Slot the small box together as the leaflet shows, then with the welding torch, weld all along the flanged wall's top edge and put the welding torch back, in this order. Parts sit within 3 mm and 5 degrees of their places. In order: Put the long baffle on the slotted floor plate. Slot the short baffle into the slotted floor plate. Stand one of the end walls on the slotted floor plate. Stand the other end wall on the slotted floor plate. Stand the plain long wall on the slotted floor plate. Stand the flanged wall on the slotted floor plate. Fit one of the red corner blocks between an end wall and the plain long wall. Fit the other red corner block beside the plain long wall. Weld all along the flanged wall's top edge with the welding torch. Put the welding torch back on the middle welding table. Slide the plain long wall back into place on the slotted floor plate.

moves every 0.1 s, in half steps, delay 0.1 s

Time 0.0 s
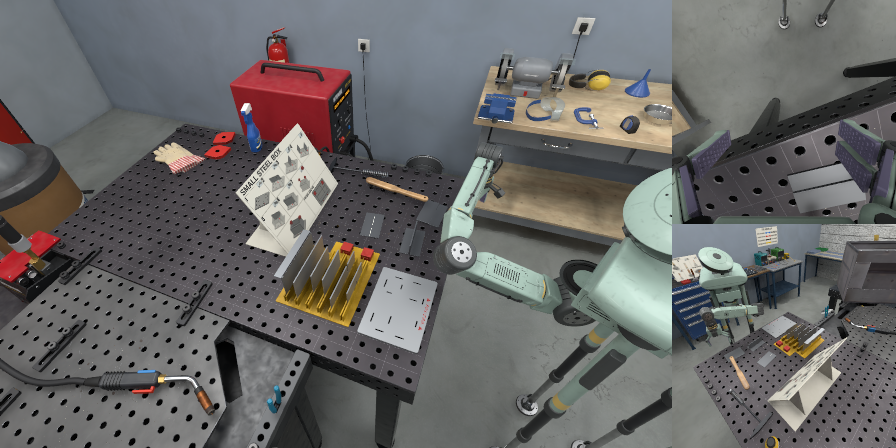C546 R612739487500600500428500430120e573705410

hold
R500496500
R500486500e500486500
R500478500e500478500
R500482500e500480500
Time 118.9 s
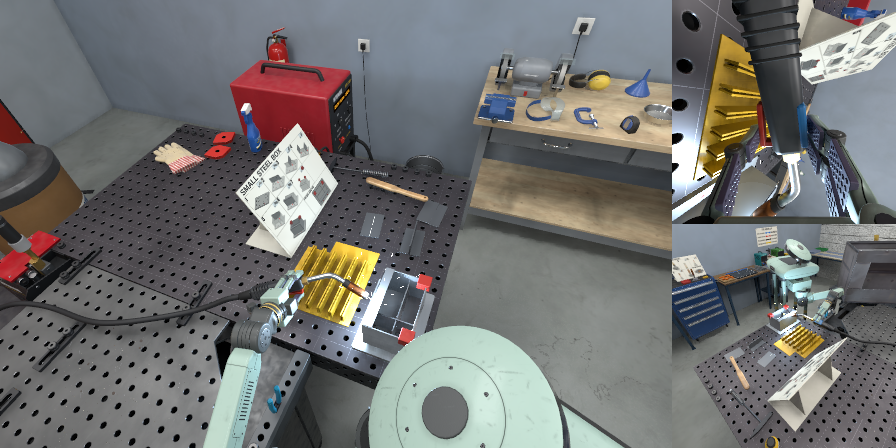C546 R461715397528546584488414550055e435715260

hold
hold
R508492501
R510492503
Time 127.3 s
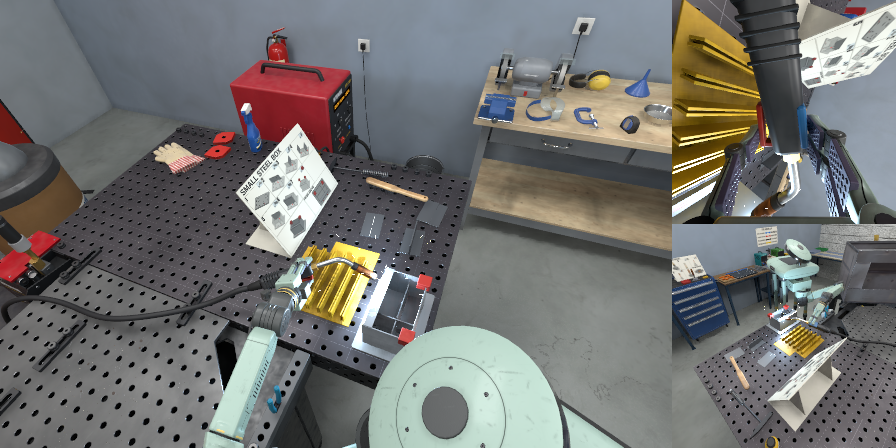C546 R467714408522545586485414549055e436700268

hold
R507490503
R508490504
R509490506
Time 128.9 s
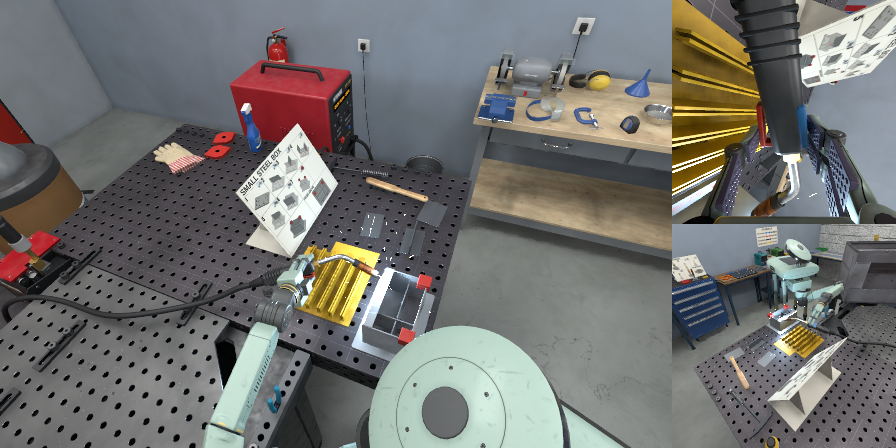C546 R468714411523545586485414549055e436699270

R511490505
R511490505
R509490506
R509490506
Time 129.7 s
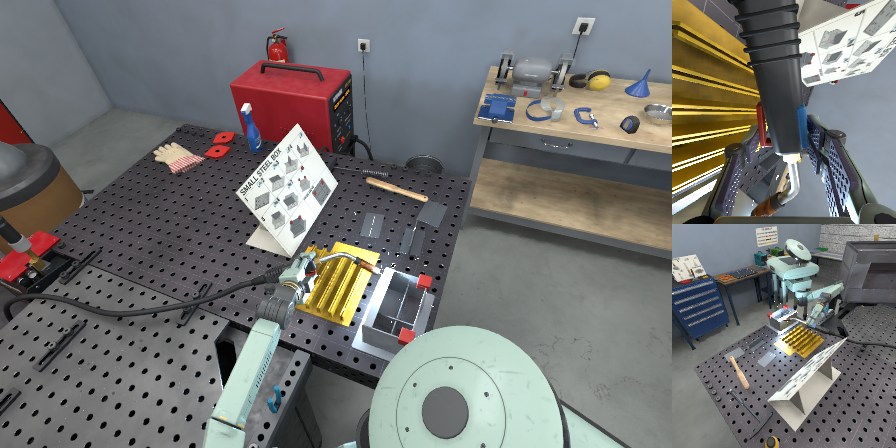C546 R469714413523545586485414549055e436697272

hold
hold
R507490503
R508490504e496506508
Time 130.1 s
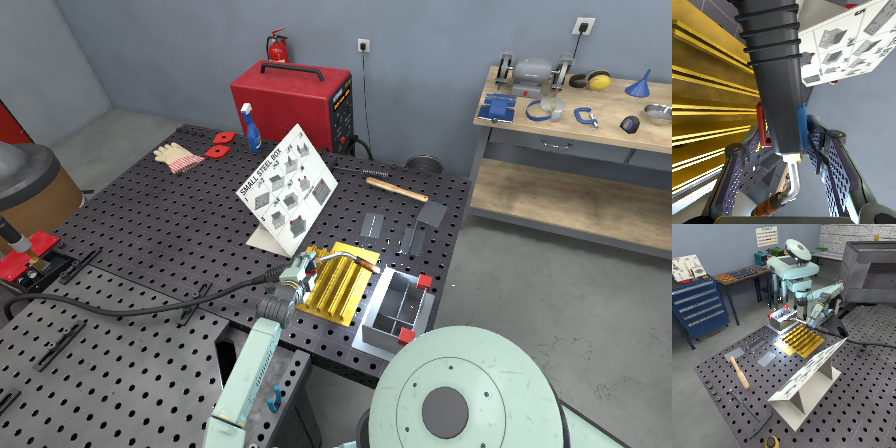C546 R469714413523545586485414549055e436696273

R509490506
R509490506
R509490506
R509490506
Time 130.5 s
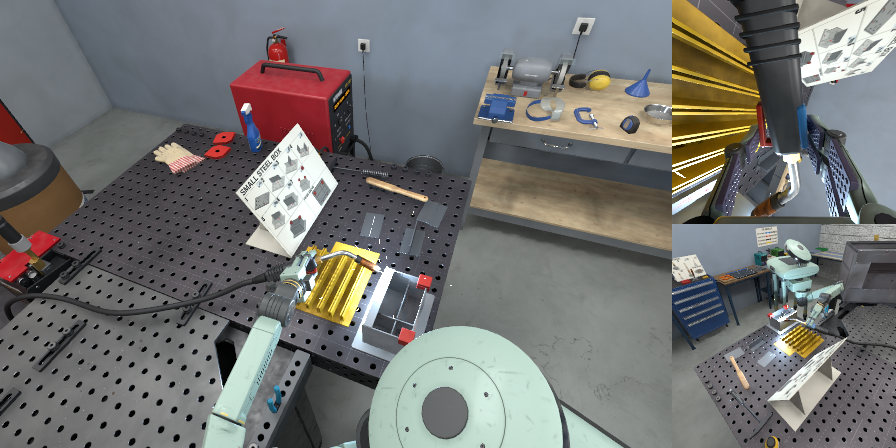C546 R470714414523545586485414549055e436696274

R509488506
R509488506
hold
R510490503
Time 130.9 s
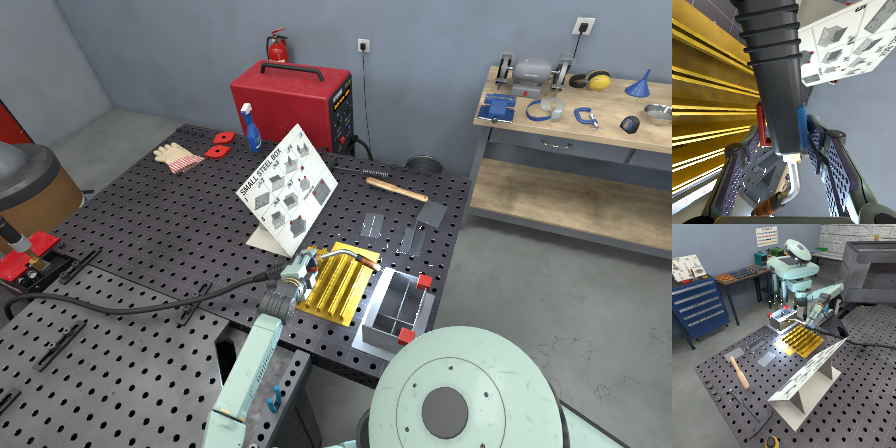C546 R470714416523545586485414549055e436696275

R510490503
hold
hold
hold
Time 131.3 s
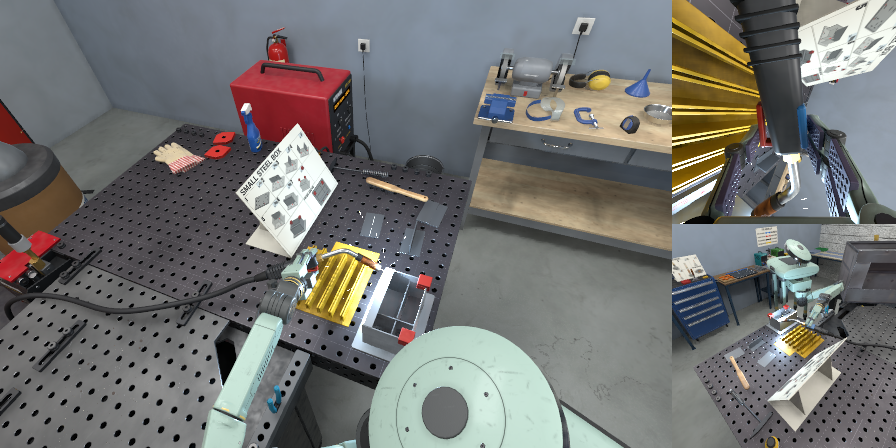C546 R470714416523545586485414549055e436695275

R507490503
R508490504
R508490504
R510490503
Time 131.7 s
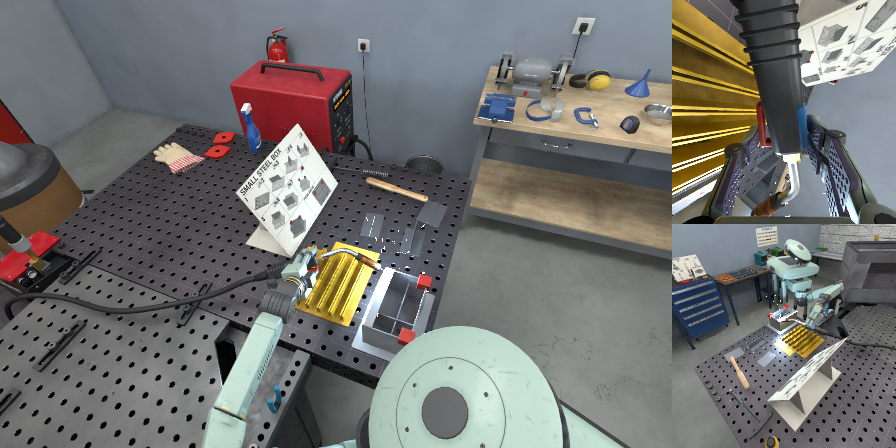C546 R471714416523545586484414549055e436695276

R511490505e494508509
R511490505e489516513
R509490506e488520514
R509490506e489518513
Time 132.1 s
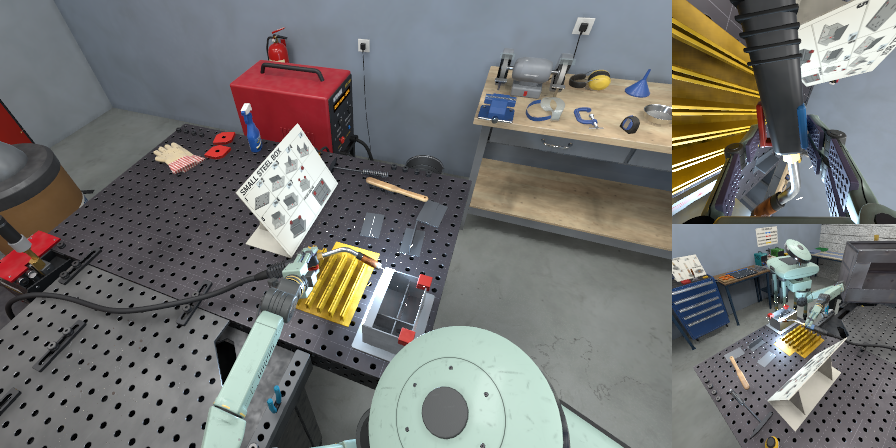C546 R471714417523545586484414549055e435696277

R511490505
hold
R508488501
hold
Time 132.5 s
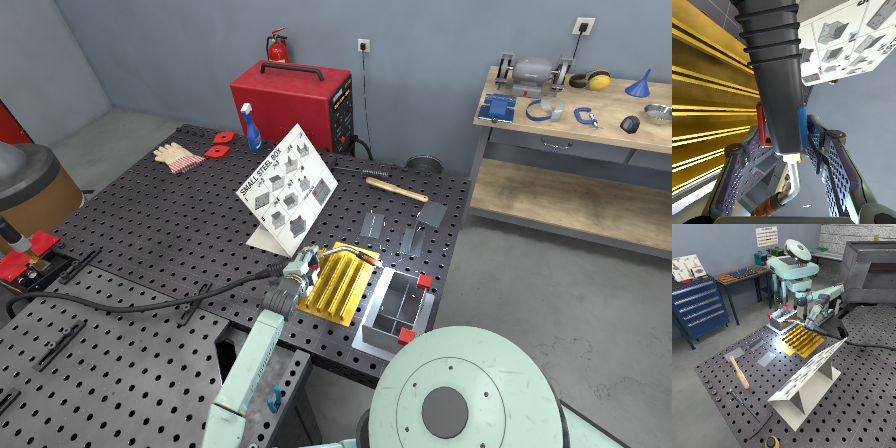C546 R471714418523545586484414549055e434698279

R506490498
R507490495
R505490494
R504490495
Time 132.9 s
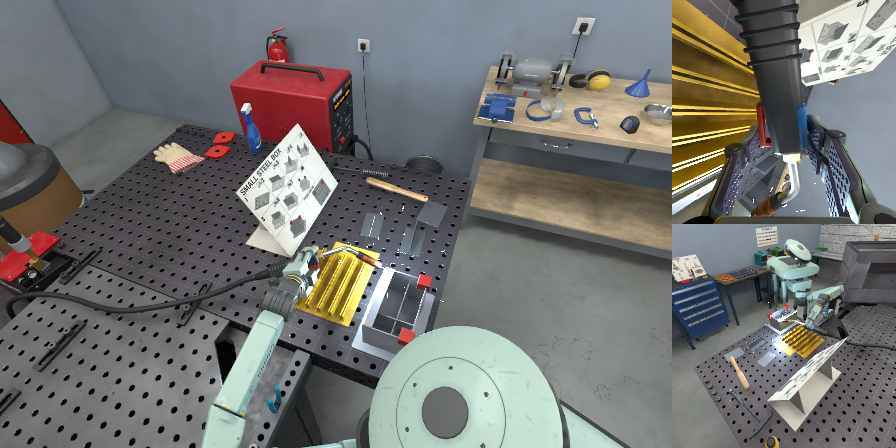C546 R471714418523545586484414549055e434698278

hold
hold
R507490500
hold
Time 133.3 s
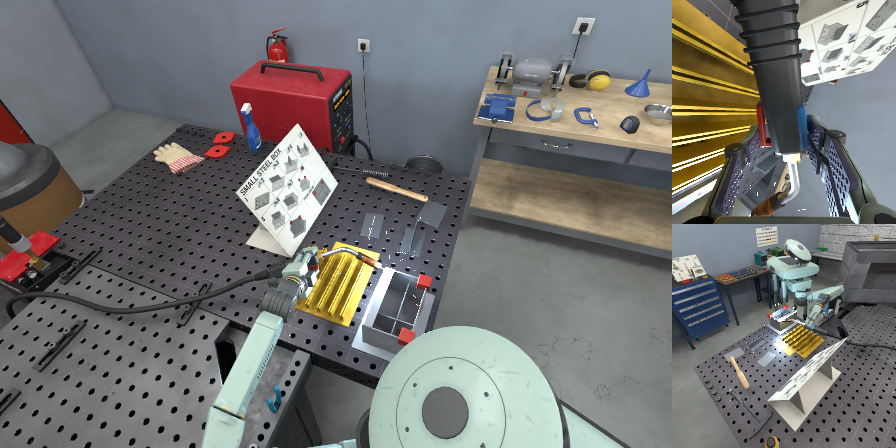C546 R471714417523545586484414549055e433699278

R507490500502504503504
R506492498
R506492498501502502500
R503494498500500497500
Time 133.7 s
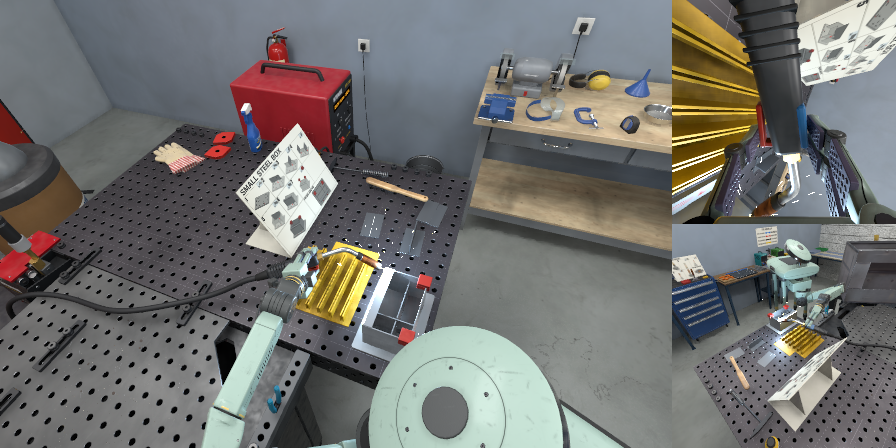C546 R471714417523545586484414549055e433699278

R503496498500498493500
R502498496497496490500
R504502495497494485500
R503504493497492482500
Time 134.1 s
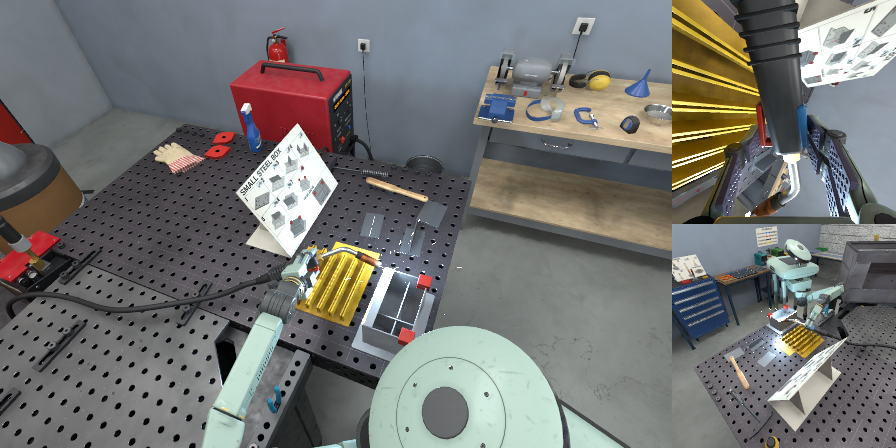C546 R471715417523546586478416550056e434699277

R501504494497492482500
R502500496497494490500
hold
hold
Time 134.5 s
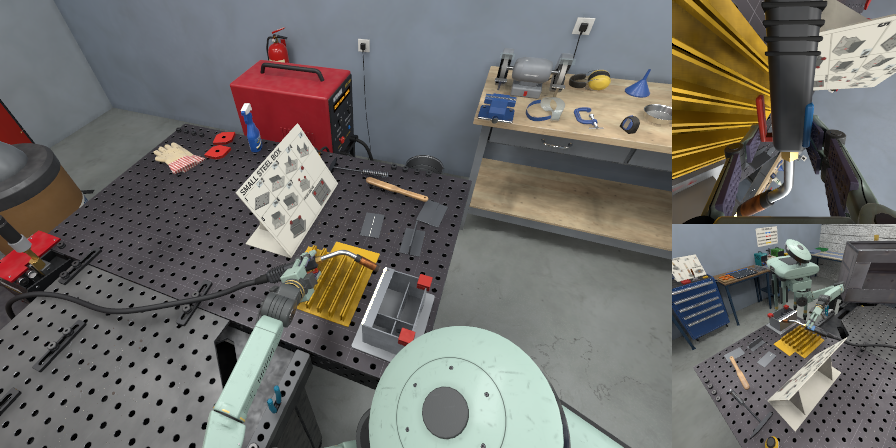C546 R471717416523545586468420551055e434698276

hold
R500496497502500499490
hold
hold
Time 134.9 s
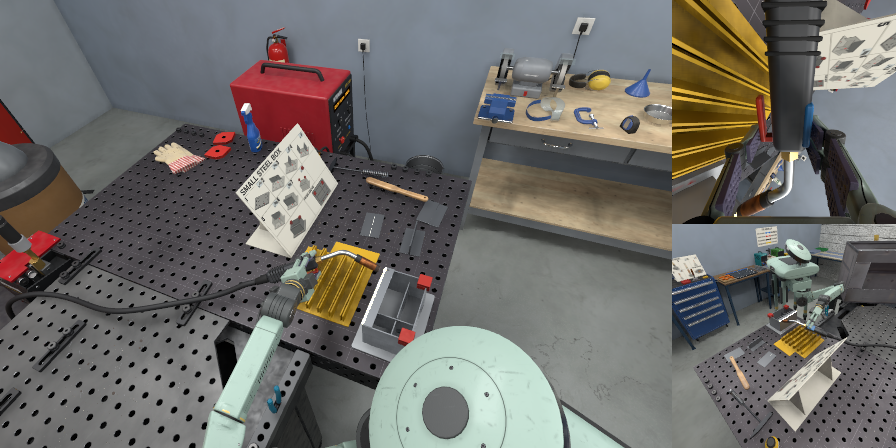C546 R471717416523545586468420550054e434698275

R502496499499500498500
R488490497497500495500
R465482493496498491500
R449478490495496486500
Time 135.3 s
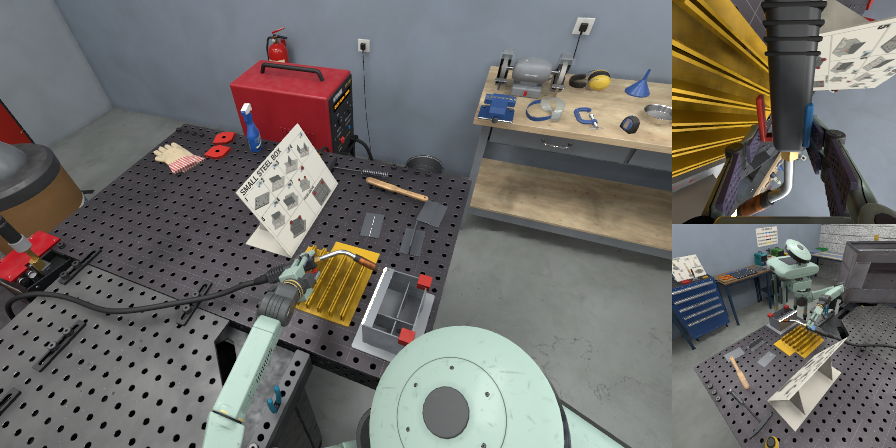C546 R469716415524546586467421552054e434699276

R441474486494494485500
R439476480492492486500
R439482473492492489500
R437490464489492491500
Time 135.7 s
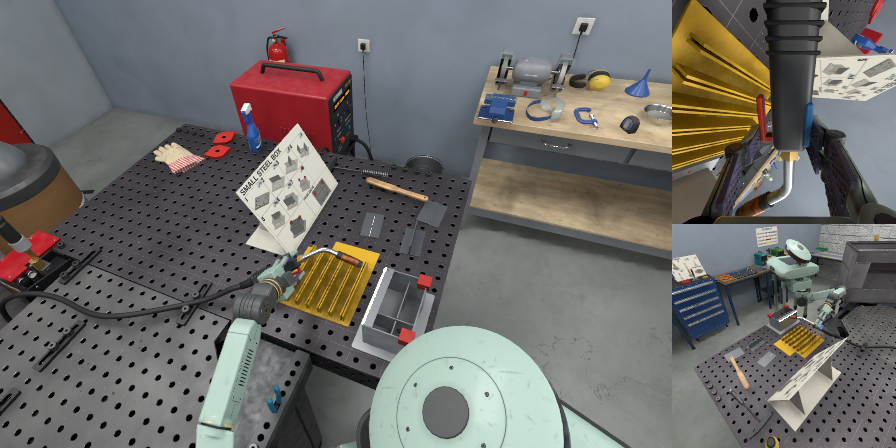C546 R457711412526547584459426554055e432707274

R437496457485492493500
R439500450484490494500e509500471
R443504448483488493500
R444506446483490493500
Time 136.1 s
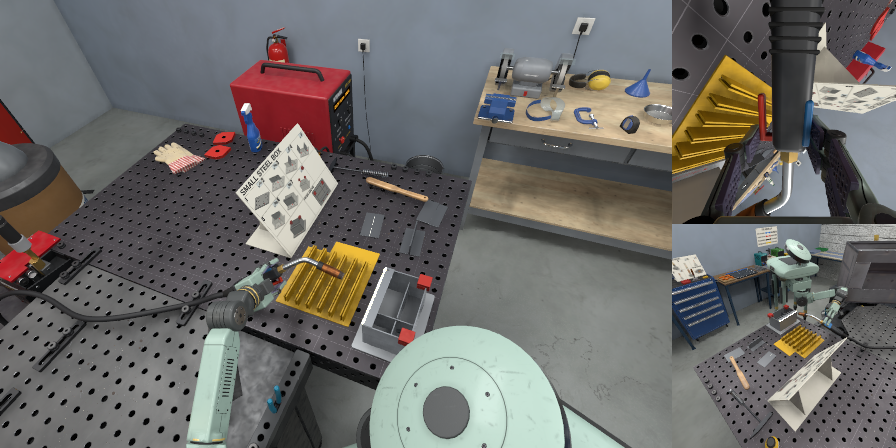C546 R444711403525552581458430558056e432711269

R443508448480490492500
R447510450478492494500
R448510451478494496500
R449512453476494497500
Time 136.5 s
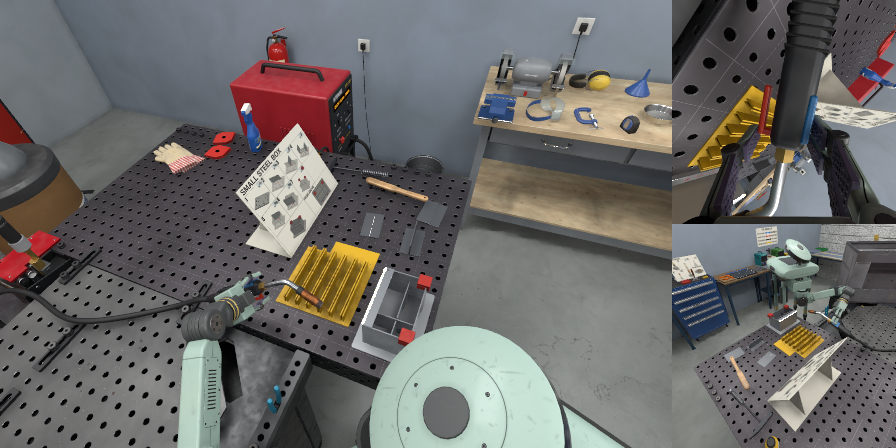C546 R433713393524561576456437564060e434711265

R449514453475496496500
R451512456476500497500
R451514459478502501500
R462512468484502502500
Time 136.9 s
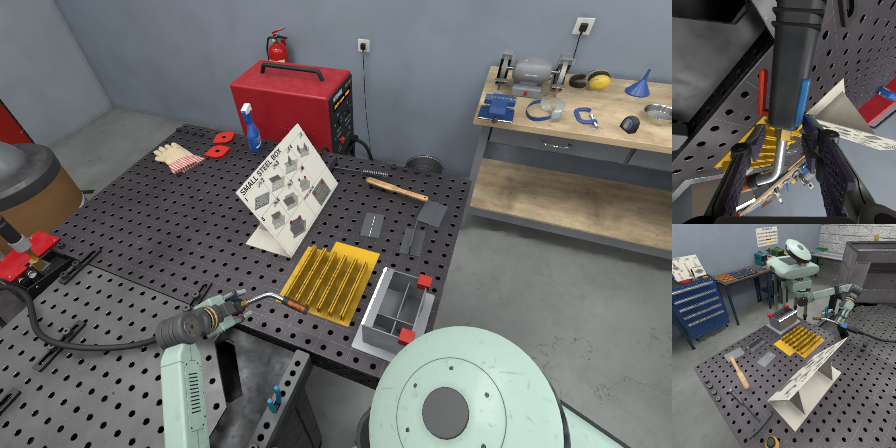C546 R422716383525571566456448573045e435708264

R481508484490502500500
hold
R502500503498500501500
R500500500500500500500
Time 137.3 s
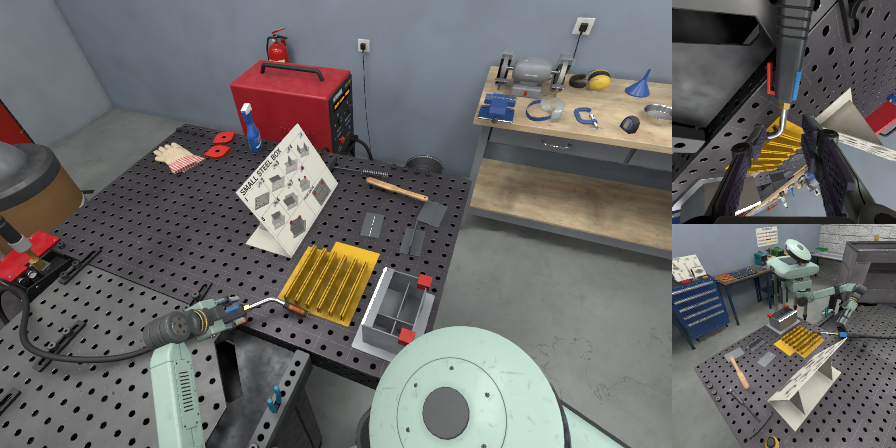C546 R418717379526575561456453577045e435706265

R499500498
R497504500501500502529
R497518502505496511500
R493534507508492521500
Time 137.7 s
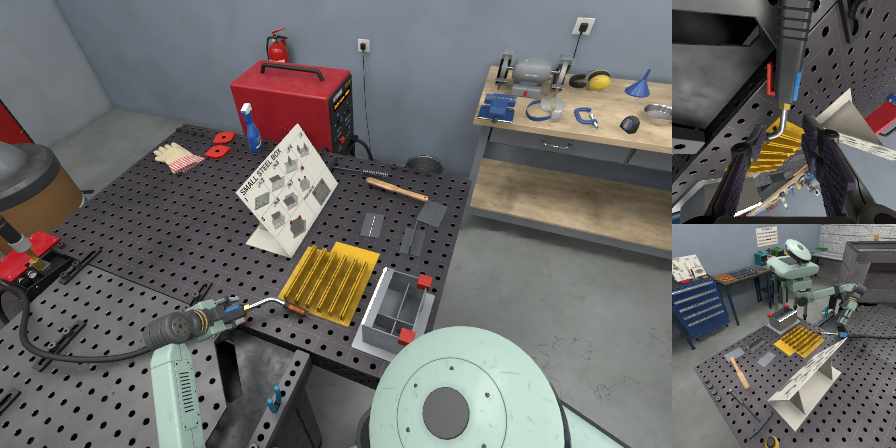C546 R418718379524575562457451576048e435706265

R490546507511490529500
R489550508513490532500
R490544507512490531500
R493534507510492525500
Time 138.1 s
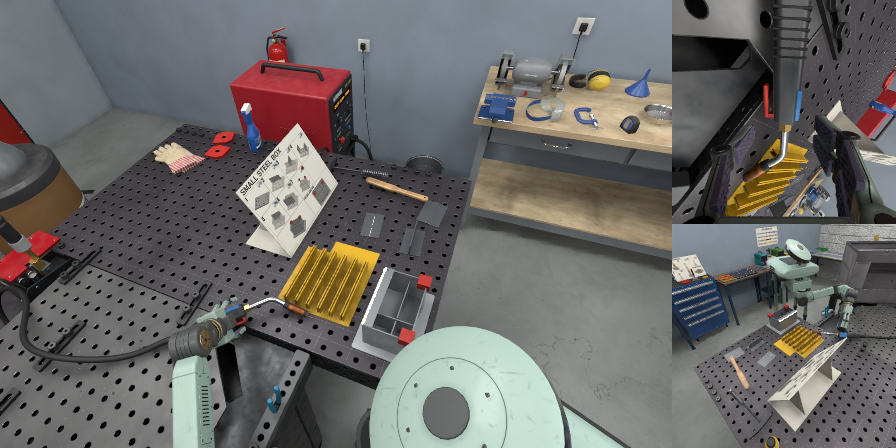C546 R416728381504573569464437569074e438709257

R495520503
hold
hold
hold
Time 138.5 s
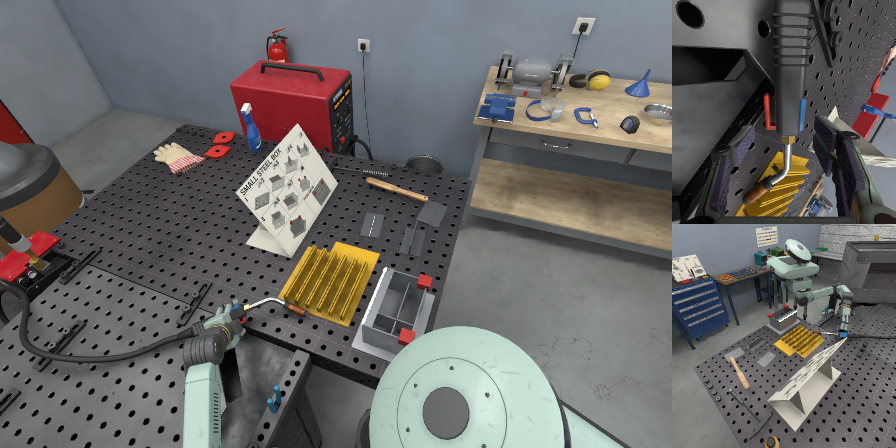C546 R415731382496570571467432565074e440710253

R501508512493500500493
R502518523486500498500
R501520526486500498500
R500520520492498499500
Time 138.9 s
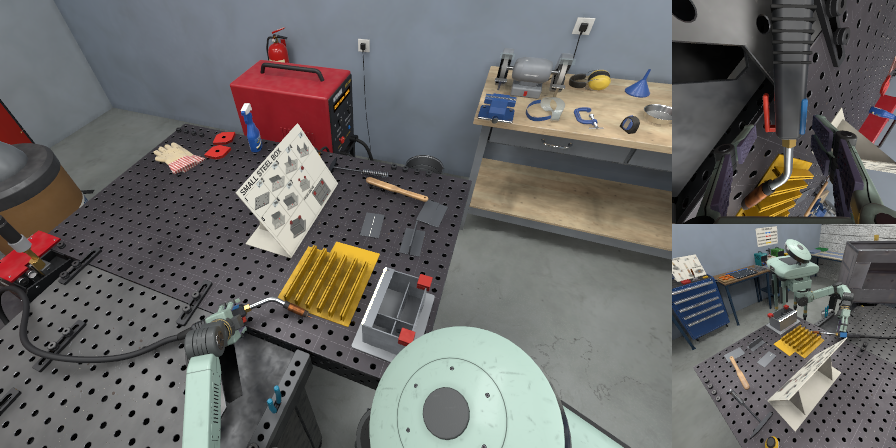C546 R415734385497575567467437570067e438708257

R499516516
R500516514497500500500
R500518514
R499516513500500500500
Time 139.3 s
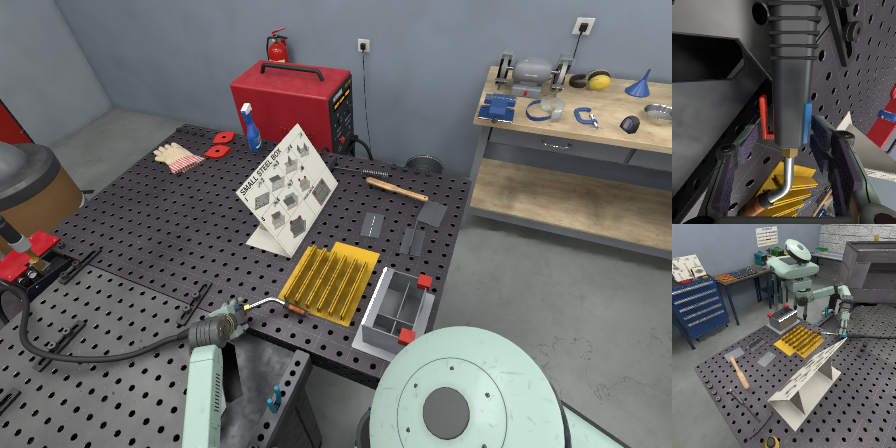C546 R415737388497577564466439572067e436706262

R499510508
hold
hold
R500498500500500500484
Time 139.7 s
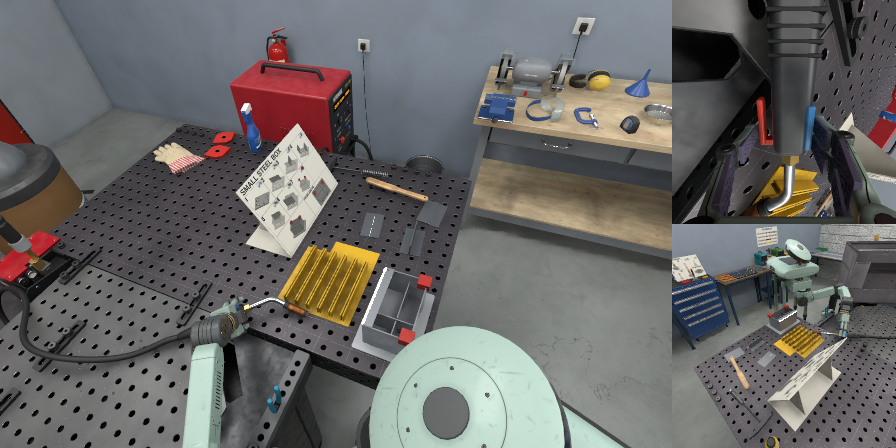C546 R415739390497577564466439572067e436707263

hold
R500500500
hold
hold
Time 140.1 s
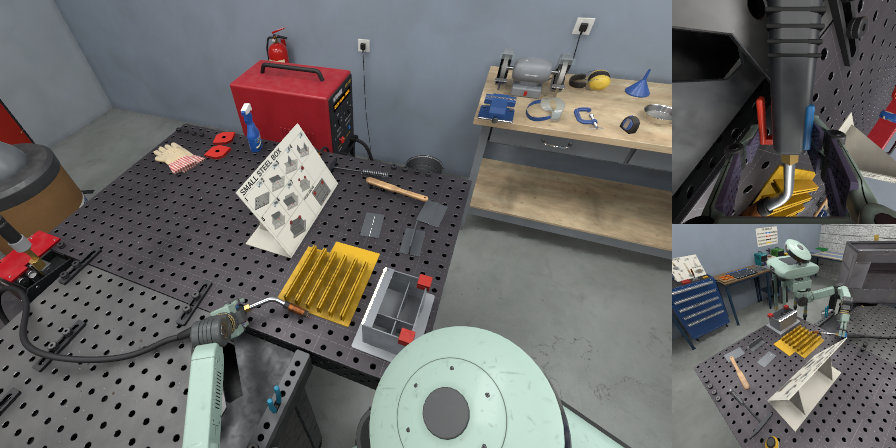C546 R415739390497577564466439572055e436706263

hold
R500500500500500500495
hold
hold
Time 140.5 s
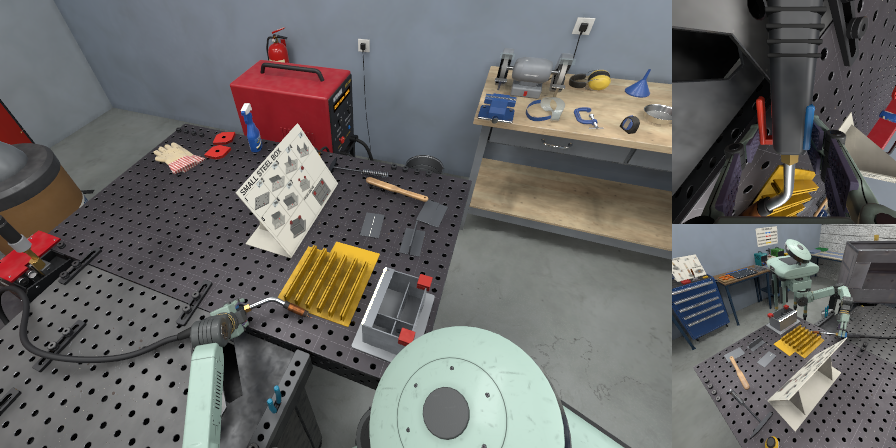C546 R415739390497577564466439571055e436707263

hold
R500500500500500500490
hold
hold
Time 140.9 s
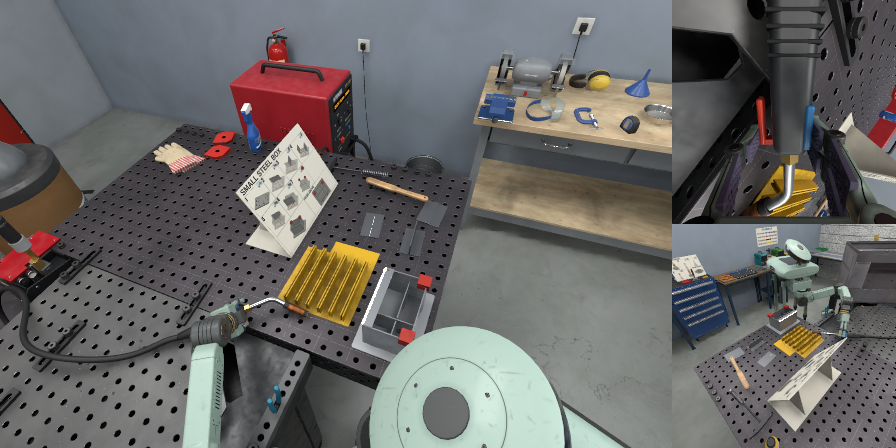C546 R415739390497577564466439572054e436707263

hold
R498494497498500497500
R493482490494502492500
R487472482492504486500
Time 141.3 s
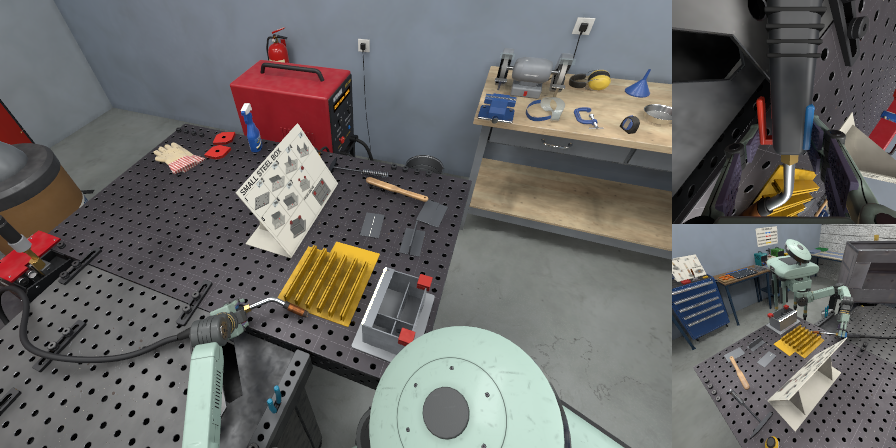C546 R415739390498578563466440573054e436706264

R486468478490504485500
R484470477488504487500
R484472477485506486500
R483476476485506486500
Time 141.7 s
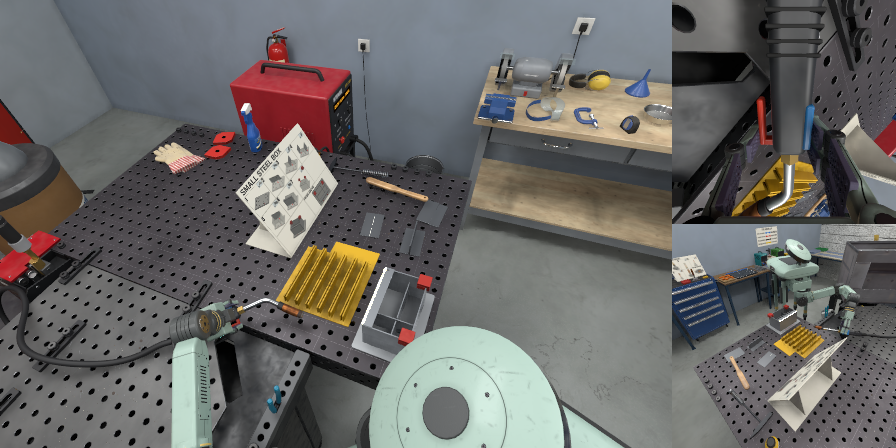C546 R412734385508582557462450578054e435705266

R484478474485506489500
R489482481490506493500
R493488490495504496500
hold
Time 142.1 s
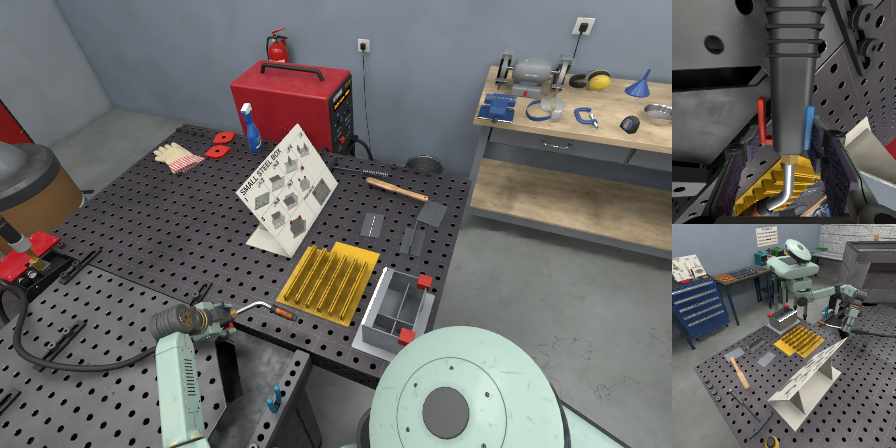C546 R409730381516586549462459583054e434703270

hold
R487494482493504497500
R474492464486504498500
R465490454483504497500
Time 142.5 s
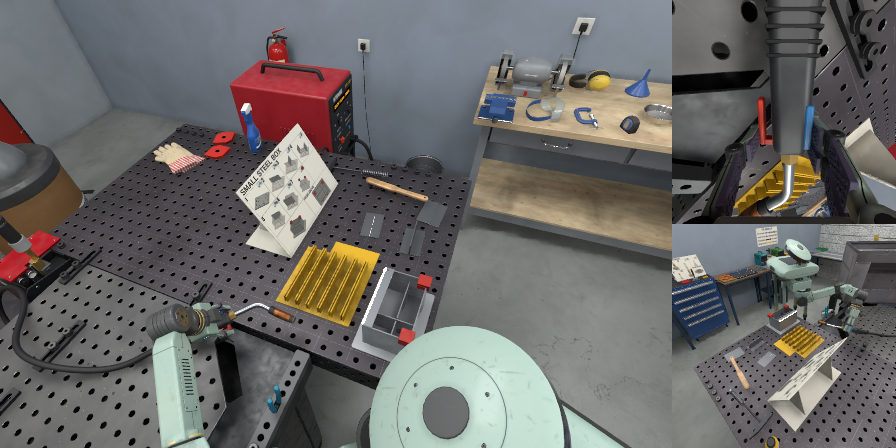C546 R407730378517587546462462584054e434702271

R465490454483506497500
R466486453483506497500
R467488454482506498500
R469488456483506500500
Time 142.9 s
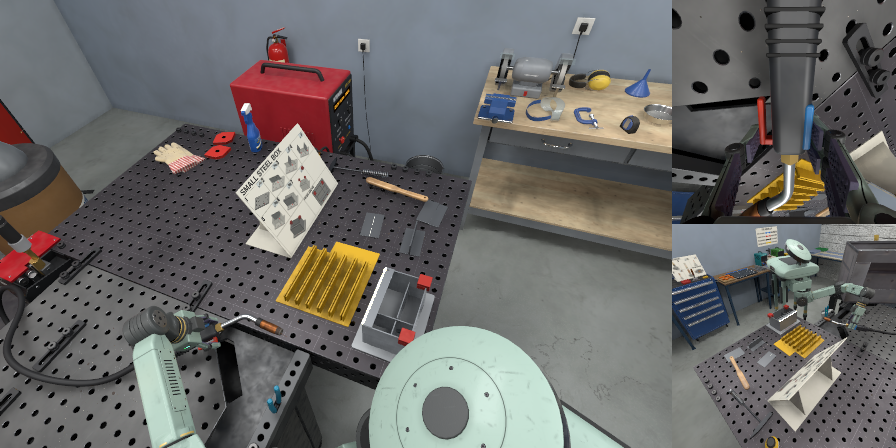C546 R400729368520591536463473589054e434700273

R472490461486506500500
R483492476490504500500
hold
hold
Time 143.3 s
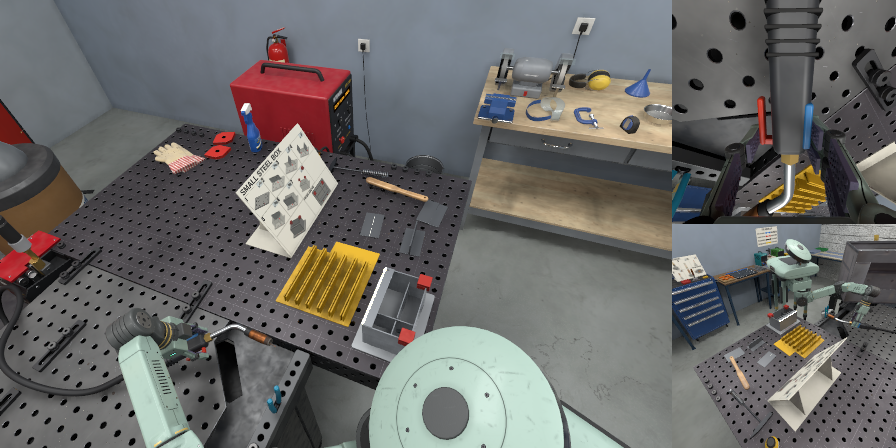C546 R395728362522593529464480591054e434698275

R487500489488504501500
R476504480477506499500
R471506477474506499500
R471506477474506499500
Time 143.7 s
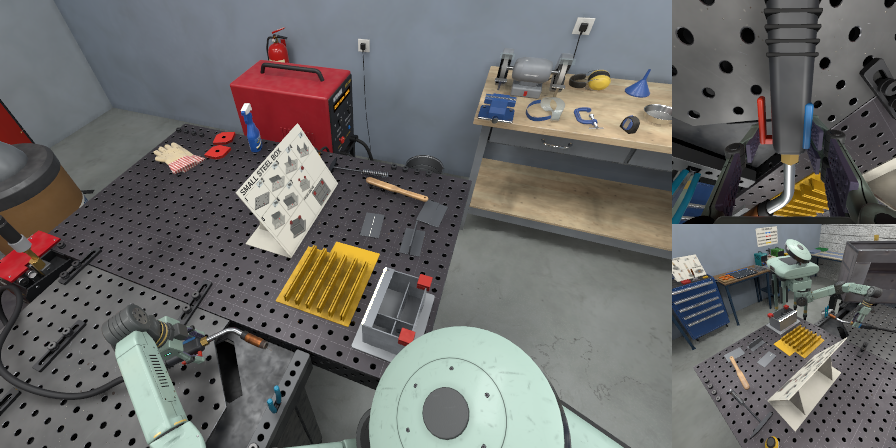C546 R392729359523595520465489593054e434697279

R473506475474506499500
R473506475473506500500
R474504477474506499500
R475502479476504497500
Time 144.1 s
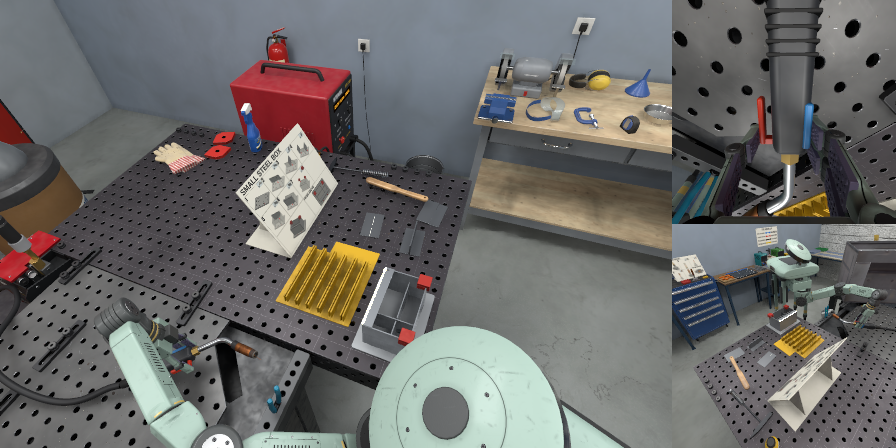C546 R386732354525597503468505595054e433696289

R485500486483502500500
hold
hold
hold
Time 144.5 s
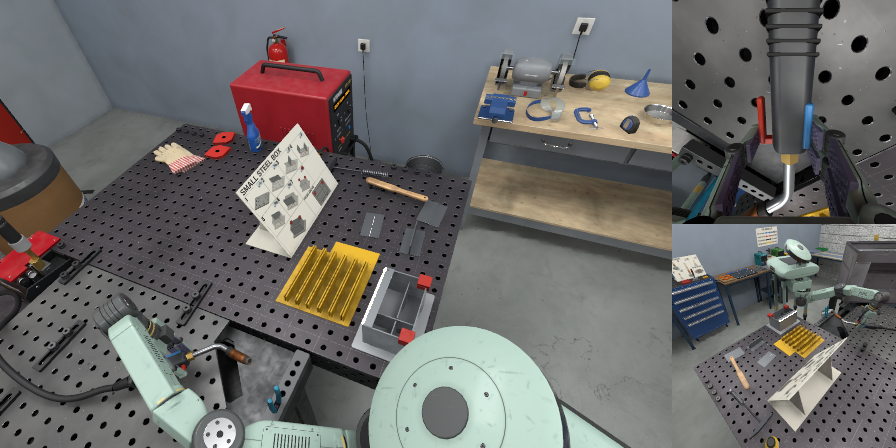C546 R383733352525597495472512595054e432696296

R483500490498502501500
R463506482499508506500
R455510478501510509500
R454510481501510509500
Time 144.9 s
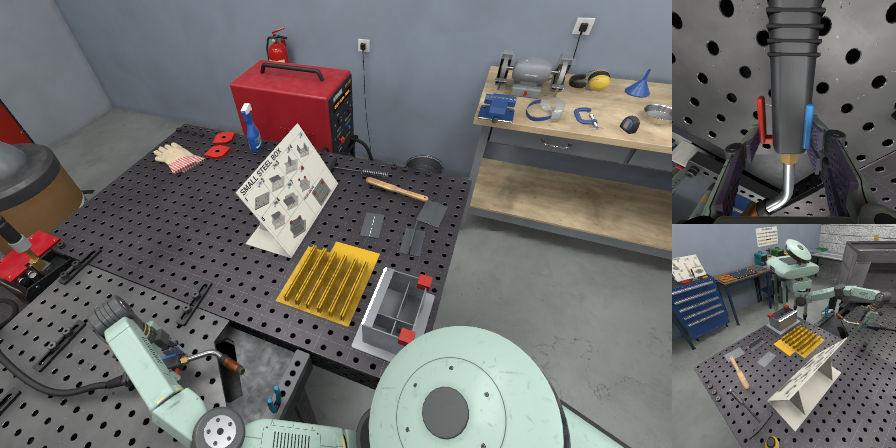C546 R378734350522597494479511597054e432697297

R457508481501510509500
R458508483503512510500
R461510484504512509500
R462510485506510508500
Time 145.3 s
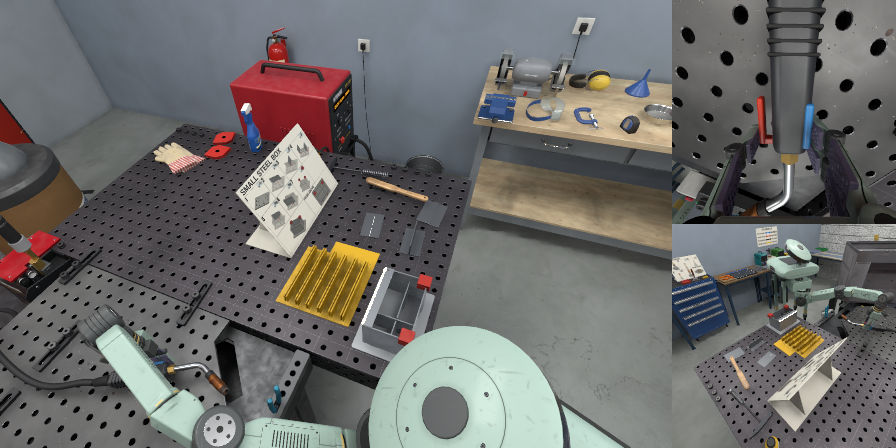C546 R369737346515599495490507599054e431699298

R463510487507510510500
R469512488507508510500
R480514492506506508500
R490514497503504508500
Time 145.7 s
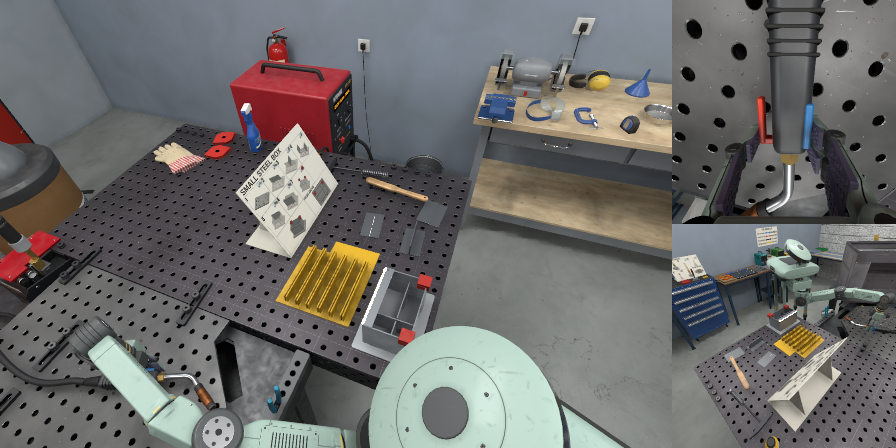C546 R362741343510599499498501600054e430701298

R494506499502502506500
hold
R500494500
R501494502500498503500
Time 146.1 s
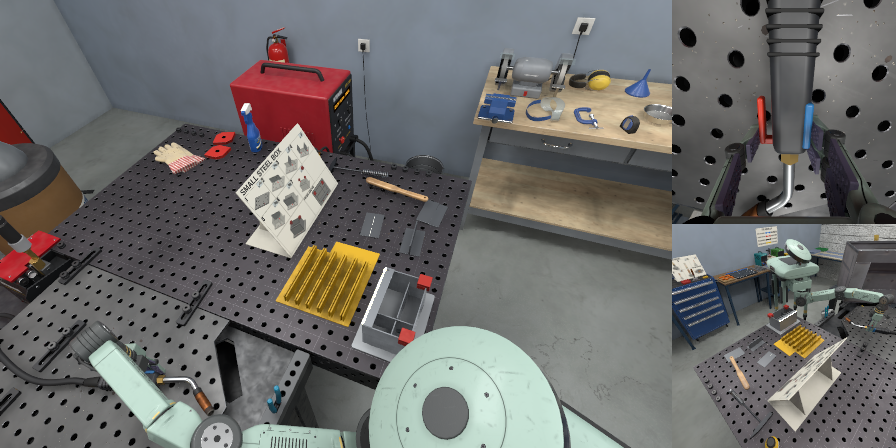C546 R361744343508600500500500600054e430702295

hold
hold
hold
hold
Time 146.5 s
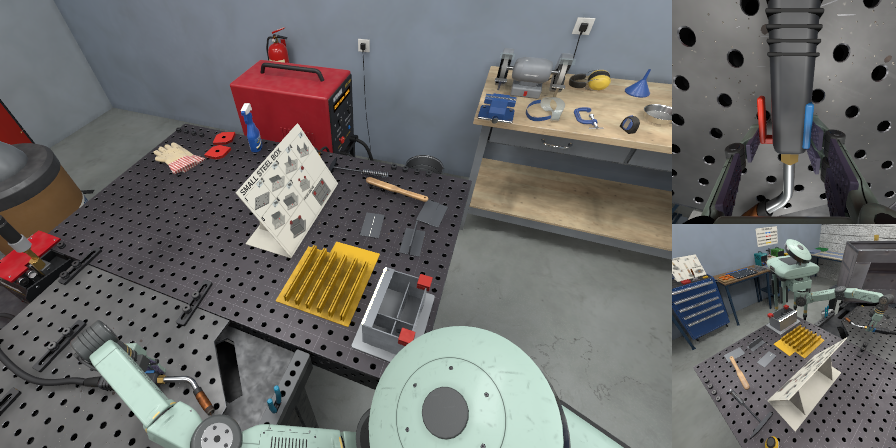C546 R361744343508600500500500600054e430702295

R500494500500498503505
R500502500501500502518
hold
hold
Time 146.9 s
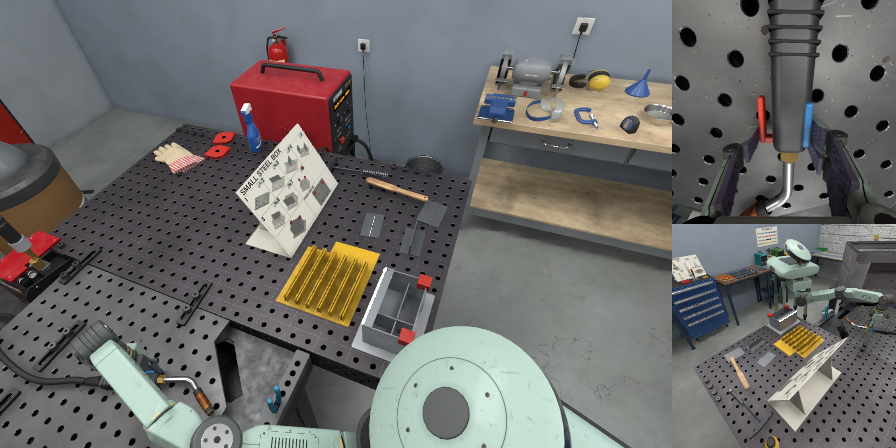C546 R361743343507600500500500600061e430702295

R499502498
R500496497
R505474497
R513452498500500500518
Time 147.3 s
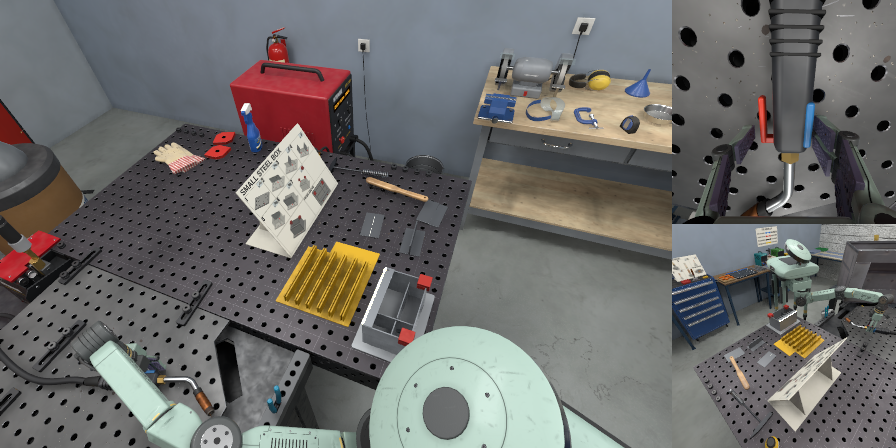C546 R361743343507600500500500600072e430702294

R528438505500506500500
R544432510500516503500
R564428521501526504500
R584424528501534504500
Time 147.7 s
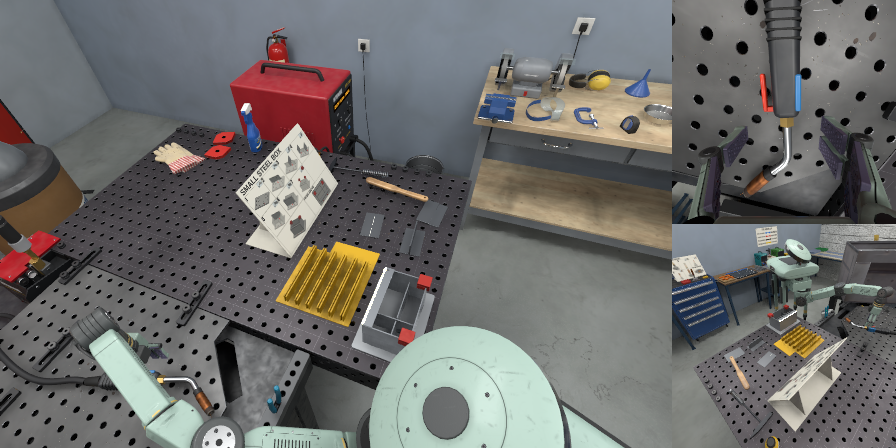C546 R368729344505600500507500600090e433695292

R598426533501542504500
R603432534501548504500
R607442532502558503500
R613450530503568500500
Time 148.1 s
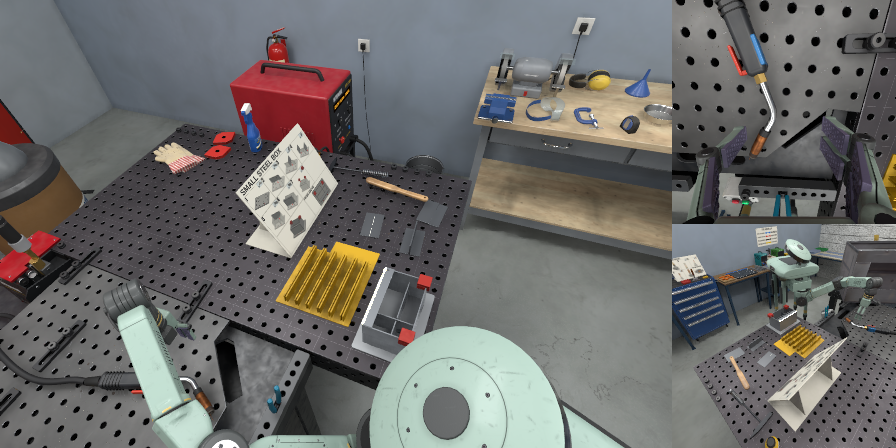C546 R389714352500600499539500592090e438686285

R616464528502576499500
R615476526500580500500
R612484523499584498500
R612486523500584497500
